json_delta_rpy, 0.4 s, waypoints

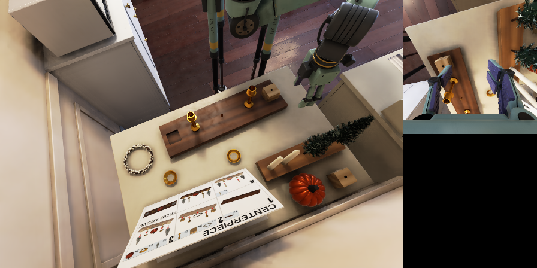R 517 219 195, 0 -1 -100, 96 29 0, 74. Base. Camera 906 7 754, -34 -16 -93, -15 98 -12

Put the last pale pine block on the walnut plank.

{"arm": {"position": {"x": 95.3, "y": 89.5, "z": 90.5}, "rotation": {"roll": -7.6, "pitch": -2.2, "yaw": 6.4}}, "base": {"forward": 0.0, "left": -0.2, "turn_left": 0.0}}
